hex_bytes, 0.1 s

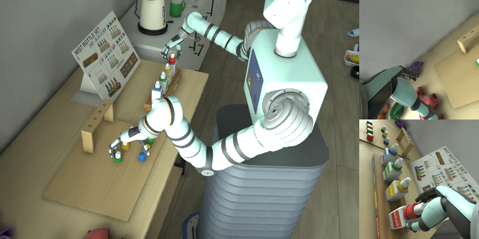R 37 994 1579, 1 100 1, -95 1 -31, 45, tips 13 10 105, 20 68 106, 5 68 105. L -82 822 774, 0 100 0, 100 0 2, 81, tips 13 10 103, 18 -89 104, 3 -89 105. Base. Camera 1926, 5 66 75, 100 -7 0

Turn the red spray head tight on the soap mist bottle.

8018097F87FB815598718800800800800800800800800800800800800800800800000800800800800800800800800800800800800
